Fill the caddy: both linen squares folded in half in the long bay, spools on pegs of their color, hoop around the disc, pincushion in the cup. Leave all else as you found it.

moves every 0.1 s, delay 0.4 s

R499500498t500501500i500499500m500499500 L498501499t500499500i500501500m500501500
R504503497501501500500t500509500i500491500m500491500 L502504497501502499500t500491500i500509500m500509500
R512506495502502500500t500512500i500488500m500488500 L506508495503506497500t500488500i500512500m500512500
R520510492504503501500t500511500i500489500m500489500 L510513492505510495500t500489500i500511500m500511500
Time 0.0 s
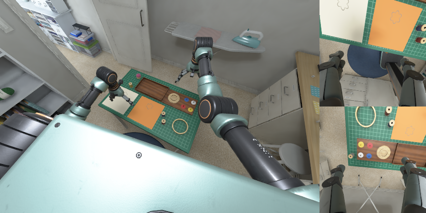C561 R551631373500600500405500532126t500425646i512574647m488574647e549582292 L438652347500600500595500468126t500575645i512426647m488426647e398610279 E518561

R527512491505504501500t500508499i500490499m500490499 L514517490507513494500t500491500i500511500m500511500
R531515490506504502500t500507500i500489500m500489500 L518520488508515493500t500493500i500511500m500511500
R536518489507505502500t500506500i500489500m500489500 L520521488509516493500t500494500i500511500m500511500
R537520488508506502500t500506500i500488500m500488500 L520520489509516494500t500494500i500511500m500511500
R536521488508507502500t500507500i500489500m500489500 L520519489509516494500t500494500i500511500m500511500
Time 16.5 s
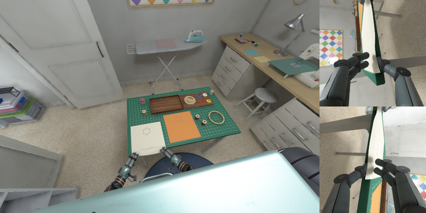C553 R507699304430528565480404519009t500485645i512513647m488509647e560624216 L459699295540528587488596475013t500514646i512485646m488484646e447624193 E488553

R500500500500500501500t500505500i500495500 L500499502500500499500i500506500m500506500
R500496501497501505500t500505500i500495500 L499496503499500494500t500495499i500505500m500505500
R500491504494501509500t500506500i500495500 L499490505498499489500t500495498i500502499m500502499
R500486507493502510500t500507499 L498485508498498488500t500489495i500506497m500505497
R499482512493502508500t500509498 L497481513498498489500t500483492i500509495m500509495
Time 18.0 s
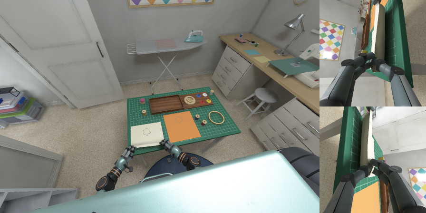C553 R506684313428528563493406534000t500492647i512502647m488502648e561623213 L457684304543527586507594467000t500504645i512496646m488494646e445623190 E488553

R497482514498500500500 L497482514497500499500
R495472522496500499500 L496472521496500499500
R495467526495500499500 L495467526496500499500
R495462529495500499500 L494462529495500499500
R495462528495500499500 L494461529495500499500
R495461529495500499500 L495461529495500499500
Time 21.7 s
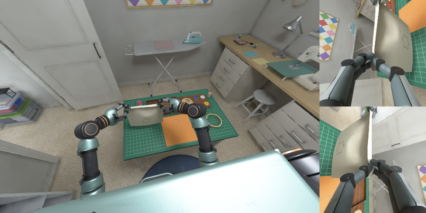C553 R503625354430546554488417555000t500492647i512502647m488502648e560632251 L454626344544545578511583446000t500504645i512496646m488494646e445632228 E488553

B522459500
B517469500
B510482500
hold
hold
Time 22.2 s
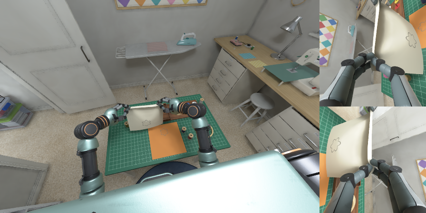C553 R502626353429546554489417555000t500492647i512502647m488502648e557631249 L453626343544545577511583445000t500504645i512496646m488494646e442631225 E488553

hold
L499501499
hold
hold
hold
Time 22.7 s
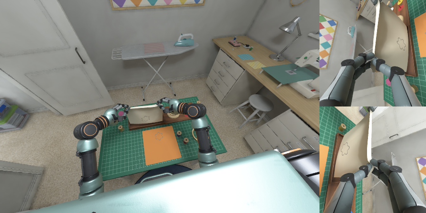C553 R501626352429546554489417555000t500492647i512502647m488502648e557632249 L453626343544545577511583445000t500504645i512496646m488494646e442632225 E488553

hold
hold
hold
R503504489 L503504489
R506509479 L506509479
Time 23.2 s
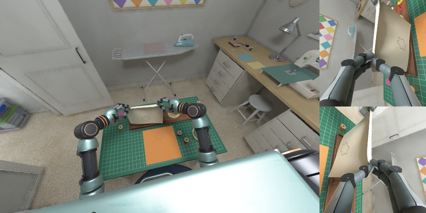C553 R502626353429546554489417555000t500492647i512502647m488502648e557632249 L453626343544545577511583445000t500504645i512496646m488494646e442632226 E488553

R507517474 L507517474499500500500
R505523478499500500500 L505523478498501499500
R502528492498500500500 L502528492498501499500
R498528509497500499500 L498528508498500499500
R495524524 L495524523498500500500
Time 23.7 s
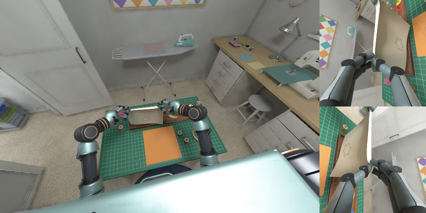C553 R503627349429546554489417555000t500492647i512502647m488502648e559631244 L454627339544545577511583445000t500504645i512496646m488494646e444631221 E488553

R493519532498500499500 L493519532498500500500
R493516535498500500500 L493516536498500500500
R493514534 L493515534498500500500
R494514533499501500500 L493514533t500492496i500505498m500506498
R493515533499501499500 L493515533499500500500t500493497m500505498
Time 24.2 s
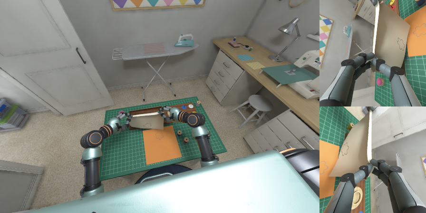C553 R503640349430548553488419558000t500493647i512502647m488502648e560631242 L455640339545547576512581442000t500504645i512496646m488494646e444631219 E488553

R493516533t500512495i500492496 L493516533
R493517533 L492517533t500492496m500506498
R494518533500500500500t500511495 L493518533t500490495i500506497m500507497
R494519532 L493519532t500489494i500508496m500508496
R495516526t500512494i500491496m500491496 L495516526t500487493i500509496m500509496
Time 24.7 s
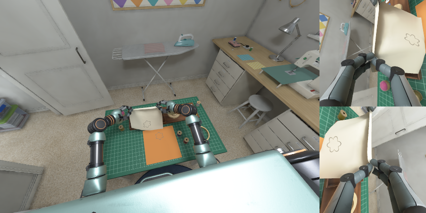C553 R499647366430550552488421560000t500493647i512502647m488502648e556631259 L451648357546549574512579440000t500504645i512496646m488494646e440631236 E488553

R496513520t500514493i500490495m500489495 L495513520t500486492i500510495m500511495
R498507511t500512494i500491496m500491496 L497507511t500491495i500506497m500507497
Rt500510495i500492496m500492496 L499503503t500493497i500504498m500505498
L500500498500499500500
hold
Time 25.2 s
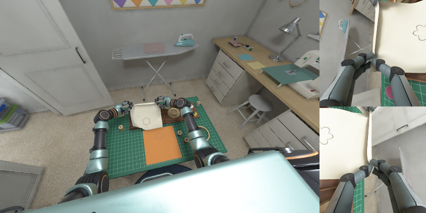C553 R496656383430550551488421560000t500493647i512502647m488502648e553627274 L448656373546550574512579440000t500504645i512496646m488494646e437627252 E488553

hold
L500501500
Ri500493497
hold
hold
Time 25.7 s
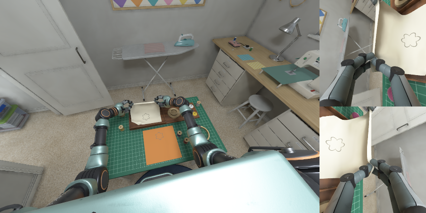C553 R496658386430550551488421560000t500493647i512502647m488502647e552626278 L447658376545550574512579440000t500504645i512496646m488494646e436626255 E488553

R500511498498500500500 L500511502498500500500
R500522497496500499500 L499522505496500499500
R501530496494500499500 L499529507494500499500
R502532494492500499500 L498531505492500498500
R503532490488500497500 L500532498488500498500
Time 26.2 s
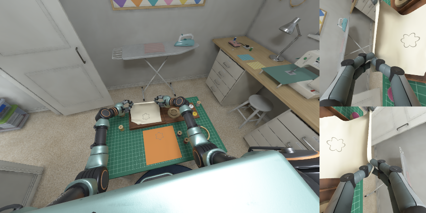C553 R496658386430550551488421560000t500493647i512502647m488502647e552626278 L447658377545550574512579440000t500504645i512496646m488494646e436626255 E488553

R503529486485500496500 L502529489485500497500
R503526482484500497500 L504527483484500497500
R505525478485500497500 L504525479486500497500
R506522475487500497500 L505522475487500498500
R506518474489500498500 L505519473488500498500
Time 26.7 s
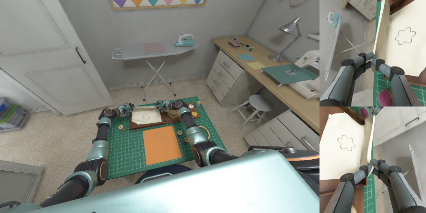C553 R496672383431558544486430570000t500493646i512502647m488502647e552625280 L447672378547558567514570430000t500504645i512496646m488494646e435622262 E488553

R505514475490500498500 L505514475490500498500
R504511479491500498500 L504511479491500498500
R502506487 L502506487
hold
hold
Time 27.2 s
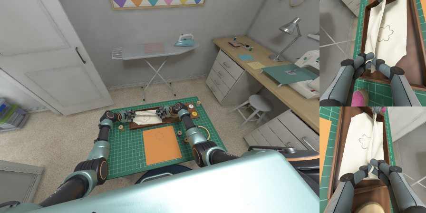C553 R499684372435570528483450585000t500493646i512502647m488502647e552625279 L449684367550570551517550415000t500504645i512495646m488494646e435622262 E488553

hold
hold
hold
L500500499
hold
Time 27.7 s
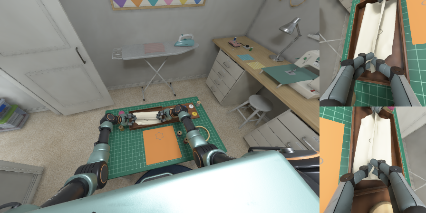C553 R500687366436573523483457589000t500493646i512502647m488502647e552626277 L450687361551573545518543411000t500504645i512495646m488494646e435624260 E488553

L500500499
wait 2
R500499499m500493497 L500500499t500494497
Rt500501498i500501499m500501499 L500499499t500502499i500498500m500498500
R500499499t500486500i500517500m500517500 L500499499t500517501i500484501m500485501
R501497498t500476499i500522499m500522499 L500497498t500524500i500477500m500476500
R502491493502500501500t500476500i500524500m500527500 L501491492502500500500t500525500i500476500m500478500
R503485485505500501500t500485500i500518500m500518500 L503484484506500501500t500516500
R505477476509500502500t500494500i500511500 L505476475509500502500i500492500
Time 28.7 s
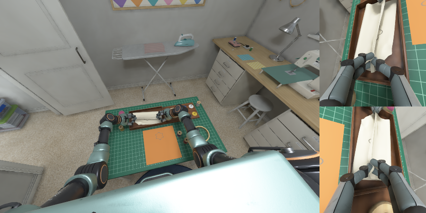C553 R499687366436573523483457589000t500493646i512502647m488502647e552626277 L450687361551573545518543411000t500504645i512495646m488494646e435624259 E488553

R506473469512500502500 L507472467512500503500
R508480462514500502500 L509480459514500504500
R508491457514500501500 L510492454514500504500
R509500450515500501500 L510501448514499505500
R509504447516500501500 L510504445515499505500
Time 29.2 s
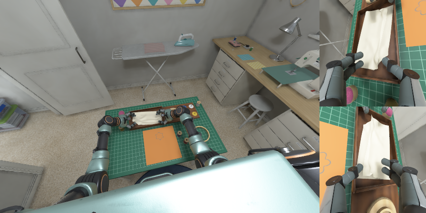C553 R501680361435571527483451586044t500468646i512529647m488529647e554629267 L451680356550571550517549414044t500531646i512470646m488470647e437628248 E488553

R511506443516501501500 L511505442515499505500
R511505444516501501500 L511505443514499505500
R510506444516500501500 L511506443514499506500
R510506446516500501500 L511506443515500506500
R510506449515501501500 L510506447514500505500
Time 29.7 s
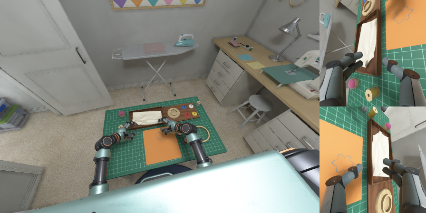C553 R505675339434560545484431570046t500468646i512531647m488531647e559630235 L455675332544560567513570429046t500532646i512469646m488469647e446631215 E488553

R509506452514501500500 L509506451513499505500
R508506454513500500500 L509506453512499505500
R508505455513500501500 L509506453512500505500
R509505457513500501500 L509505455512500505500
R509506458515500500500 L509505455513499505500
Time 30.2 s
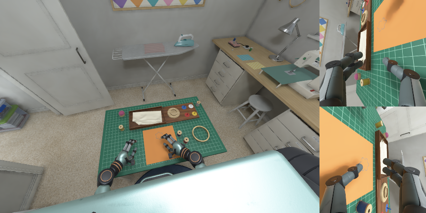C553 R510677311434544561486414549046t500468646i512531647m488531647e561618206 L460677304538545581506586450046t500532646i512469646m488469647e453619186 E488553

R508508457516500500500 L509507454514499505500
R508517460513501500500 L507516456512499505500
R508528464509501500500 L506526461509499504500
R506538475 L505537472505500502500
R503544485 L503544483502500501500
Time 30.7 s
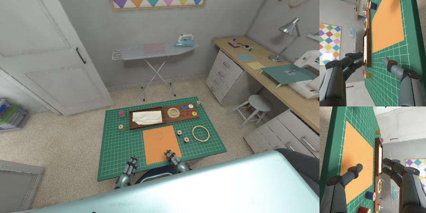C553 R514679288434529569487405528046t500468646i512531647m488531647e563607193 L465679280533530589499595469046t500532646i512469646m488469647e457608172 E488553

R501538493500500500500 L502540491
R501529495 L501531494
R501519496 L501521496
R500512497 L501513497
R500507499
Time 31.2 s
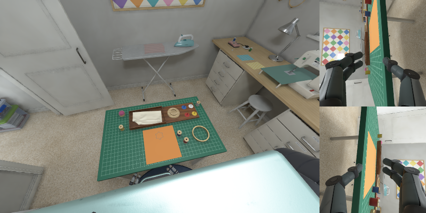C553 R517693272435519574487402514046t500468646i512531647m488531647e563611198 L468692262531519593494598482046t500532646i512469646m488469647e455611175 E488553

L500504500
hold
hold
hold
L500501500
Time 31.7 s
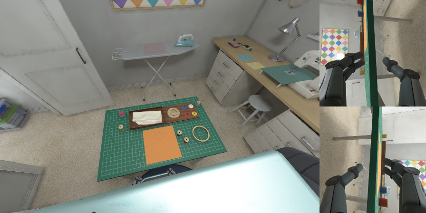C553 R518702270435519574487402514046t500468646i512531647m488531647e563617204 L468702260531519593494598482046t500532646i512469646m488469647e453617182 E488553

hold
R499503501
hold
hold
hold
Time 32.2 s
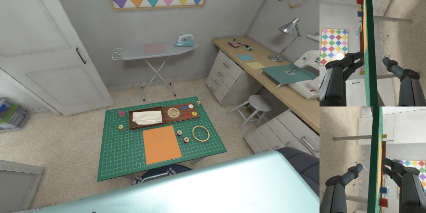C553 R518702270435519574487402514046t500468646i512531647m488531647e563617204 L468702260531519593494598482046t500532646i512469646m488469647e453617181 E488553

B500497500
B499486500
B498471500
B496459500
B496457500
B497465500
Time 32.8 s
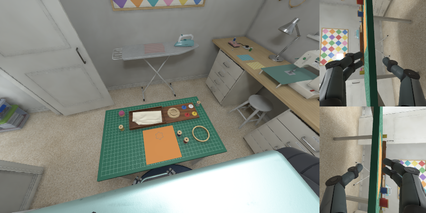C553 R518702270435519574487402514046t500468646i512531647m488531647e563617204 L468702260531519593494598482046t500532646i512469646m488469647e454617181 E488553

B499482500
hold
hold
hold
hold
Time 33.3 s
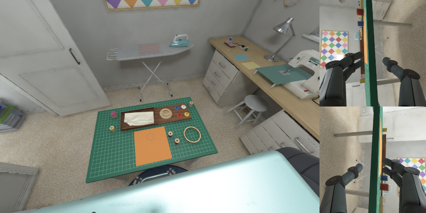C553 R516702270435519573488402514046t500468646i512531647m488531647e560617204 L467701259531519593493598482046t500532646i512469646m488469647e450616181 E488553

hold
hold
hold
hold
hold
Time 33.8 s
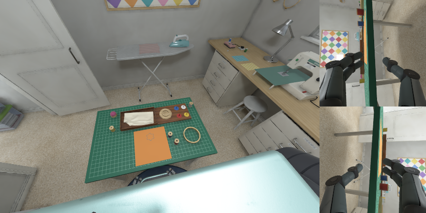C553 R518702270435519574487402514046t500468646i512531647m488531647e564617204 L469702260531519593494598482046t500532646i512469646m488469647e455617182 E488553

hold
R499502512 L499502512
R497503524 L497503525
R495504535 L494504537
R493505540 L492506542
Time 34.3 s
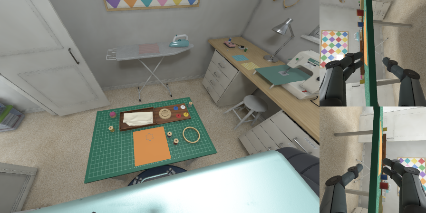C553 R518702270435519574487402514046t500468646i512531647m488531647e563617204 L468702260531519593494598482046t500532646i512469646m488469647e454617181 E488553

R493505544 L492506545500501500500
R494506540 L494506541
R496509527 L496510528
R498513514500501500500 L497513515
R499510504 L499511504
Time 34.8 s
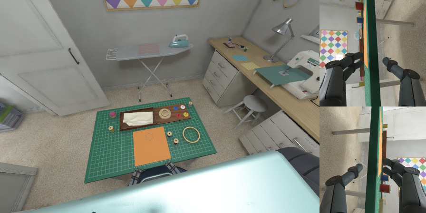C553 R516703283435519574487402514046t500468646i512531647m488531647e562620210 L466703273531519593494598482046t500532646i512469646m488469647e452620187 E488553

R500505499 L500506499
R501504493i500497500 L501504493
R503504486m500497499 L503503487i500504500
R504503481i500496499 L504503481m500504500
R504503478i500495499m500495499 L504502478i500506499m500505499
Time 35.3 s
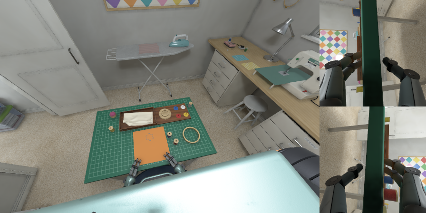C553 R514706295435518574488402514048t500468646i512533647m488533647e560625219 L464706285532518593494598483048t500532646i512467647m488467647e450625197 E488553

R504503479i500494499m500495499 L504502478m500506499
R504503479i500493499m500495499 L504503479i500507499m500507499
R504503479m500494499 L504503480i500507499
R504503481i500492499 L504503482m500507499
R503503486i500492498m500493499 L503503486i500508499
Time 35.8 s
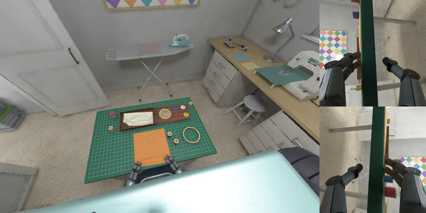C553 R515706289436519574488402514049t500468646i512534647m488534647e561624216 L465707279532519593494598482049t500532646i512466647m488466647e451624194 E488553

R502502492i500491498 L502502492m500508499
R501496496 L501496495i500508499
R501491497i500491498m500493498 L500491497i500508498m500508498
R501492497 L500492497
Ri500502501m500501501 Li500498500m500498500
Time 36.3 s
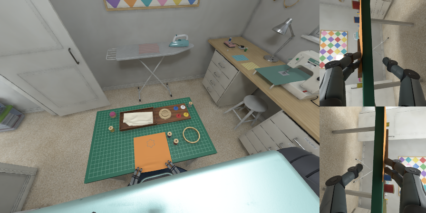C553 R517706281436519574488402514048t500468646i512534647m488533647e562622213 L467706271531518593494598483048t500532646i512467647m488467647e452622191 E488553

R500500501i500505501m500504501 Li500495501m500495501
Ri500506501
hold
hold
Rm500501500 L500502501i500499500
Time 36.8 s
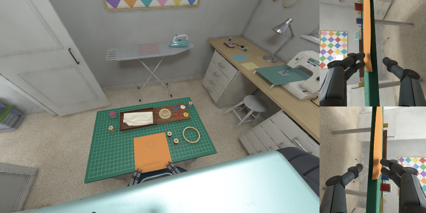C553 R517703280436519574487402514041t500468646i512525645m488527645e562620209 L467703270532519593494598482041t500532646i512474645m488474645e453620187 E488553

L500503502
hold
hold
hold
R499500499499498499500t500505499i500497500m500496500 L501500499498502501500t500495500i500504500m500504500
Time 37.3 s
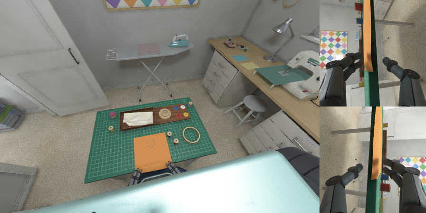C553 R517703280436519574487402514045t500468646i512531646m488530646e562620209 L467703271532519593494598482045t500532646i512470646m488470646e453620187 E488553

R499499499498496498500i500496500 L501498499497504501500m500505500
R499498498496495497500t500505500m500496501 L502498499496505501500t500494500i500505500
R499498498496494497500t500504500i500496500m500496500 L502498499495506502500t500494500i500504500m500505500
R499498499497495497500t500504500i500496500m500495500 L502498499496505502500t500494500i500504500m500505500
R499498499498496497500t500505500i500496501m500495500 L501498500497504501500t500494500i500504500
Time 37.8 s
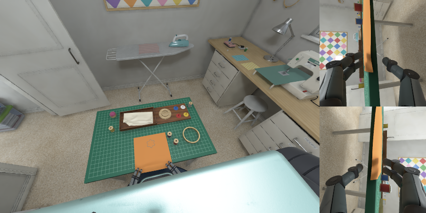C553 R517703280434520573486402515042t500470645i512530646m488529646e563619208 L467703271533521592493598481042t500530646i512471646m488471646e453620186 E488553

R499498500t500504500i500496500m500495500 L500499500t500494500i500504500m500505500
R499499500t500504500i500496500m500495500 L500499500499501500500t500494500i500504500m500505500
R500499500t500504500i500495500m500495500 L500499500t500494500i500504500
R500499500t500504500i500495500m500495500 L500499500t500494500i500504500m500505500
R500499500t500504500i500495500m500495500 L500499500t500494500i500504500m500505500
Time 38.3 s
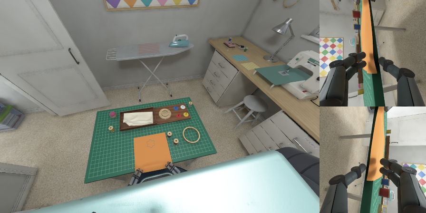C553 R516701279430527566480404518030t500477645i512524647m488523647e565617204 L468701270540527587489596475027t500521646i512477646m488478646e452617182 E488553

R500499500t500504500i500495500m500495500 L500499500t500494500i500504500
Rt500504500i500495500m500495500 L500499501t500494500i500504500m500505500
R500500501t500504500i500495500m500495500 Lt500494500i500504500m500505500
R500500501t500504500i500495500m500495500 L500500501i500504500m500505500
Rt500504500i500495500m500495500 Li500504500m500505500
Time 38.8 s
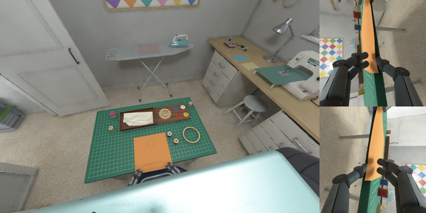C553 R516700279430527566480404518017t500482645i512518646m488516647e565616203 L468700270540528587489596475012t500512646i512482646m488485646e452616181 E488553

R500501501t500504500i500495500m500495500 L500500502i500504500m500505500
Rt500504500i500495500m500495500 Lt500494499i500504500m500505500
Rt500504500i500495500m500494500 Li500504500m500505500
R500500500499500501500t500504500i500495500m500494500 L500499502500500499500t500494499i500504500m500505500
R500496502496500505500t500504500i500495500m500494500 L499495503499499494500i500505500m500507499
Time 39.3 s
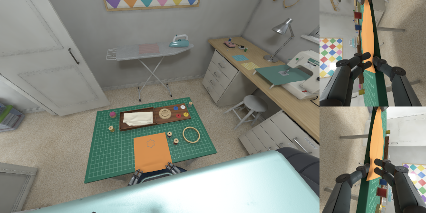C553 R516699279430527566480404518005t500488645i512511647m488509647e565615203 L468699270540528587488596475001t500508646i512488646m488491647e452616180 E488553

R500491504493501509500t500505500i500494500 L498491505498498490500i500505500
R500486507492502510500t500502499i500498499m500496498 L497485508497498488500i500505500
R499482511493502508500t500510496i500493497m500492496 L497481513497498489500i500505500
R497480514494501505500t500515493i500489495m500488494 L496480516497499493500t500491496i500502499m500506497
R496479517496500502500t500511495i500492496m500491496 L496479517497500497500t500485493i500507496m500511495
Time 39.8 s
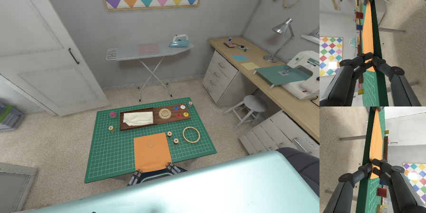C553 R516697280429527565484404522000t500491646i512506648m488504648e566615202 L468698270541527587494596473000t500507648i512494647m488495648e452615180 E488553

R497481516497500500500t500510496i500493497 L497481515498500499500t500479489i500511494m500516492
R498485513 L497485512498499499500t500478488i500513494m500517492
R499492507 L498492507
L499498503i500512494
hold
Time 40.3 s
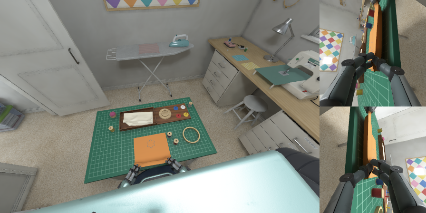C553 R515687286427526564494406532000t500493646i512503647m488503648e567612199 L467687276543527586506594468000t500507648i512496647m488495648e451613176 E488553

hold
hold
R499493508499500499500 L499493508499500500500
R497485516497500499500 L497484516498500500500
R495477524496500499500 L495475525497501500500
